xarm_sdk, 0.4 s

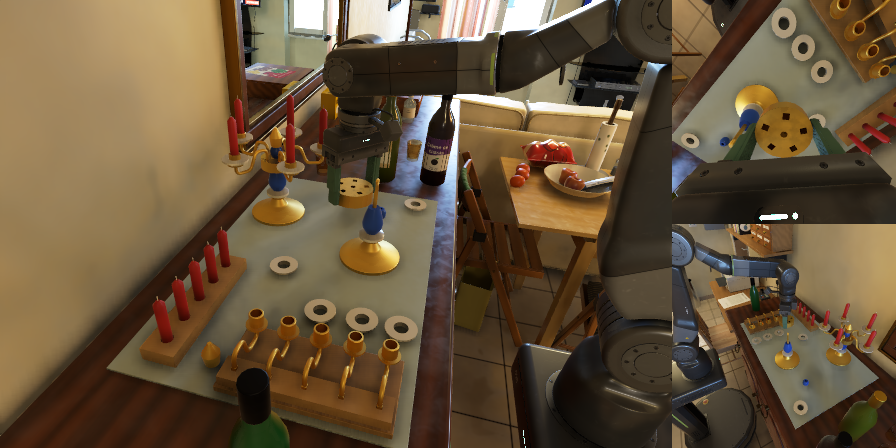R 529 -143 200, 1 0 -100, 63 78 1, 73. Base. Camera 408 521 563, 18 -82 -54, -97 -25 4
arm.set_servo_cartesian([529.0, -143.1, 199.6, 179.5, 0.2, 141.0])
arm.set_gripper_position(566)
base.move(0.0, 0.0, 0.0)

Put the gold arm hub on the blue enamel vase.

arm.set_servo_cartesian([474.5, -185.1, 238.2, 179.9, 0.1, 137.0])
arm.set_gripper_position(519)
